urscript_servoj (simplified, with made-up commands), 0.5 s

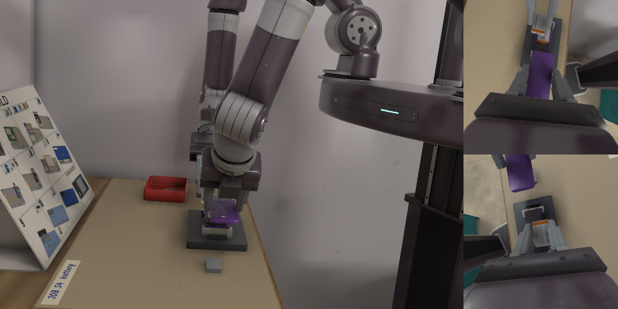R joints 18 35 53 91 91 37 2, 386 -157 100, 21 56 -80, 94 -35 0, 33. L joints -11 49 34 78 63 46 26, 412 -24 122, -20 -61 -76, -94 33 -1, 47. Torso joints 845. Base. Camera 761 760 391, -41 -89 -21, -91 40 8
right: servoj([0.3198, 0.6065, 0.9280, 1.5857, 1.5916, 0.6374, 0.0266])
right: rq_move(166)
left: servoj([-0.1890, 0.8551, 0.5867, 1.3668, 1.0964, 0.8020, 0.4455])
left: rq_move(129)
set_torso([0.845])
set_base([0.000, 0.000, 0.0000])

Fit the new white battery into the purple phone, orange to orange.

right: servoj([0.3118, 0.6428, 0.9840, 1.5451, 1.6382, 0.6414, -0.0466])
right: rq_move(188)
left: servoj([-0.1889, 0.8538, 0.5878, 1.3679, 1.0978, 0.8010, 0.4439])
left: rq_move(156)
set_base([0.000, 0.000, -0.0001])
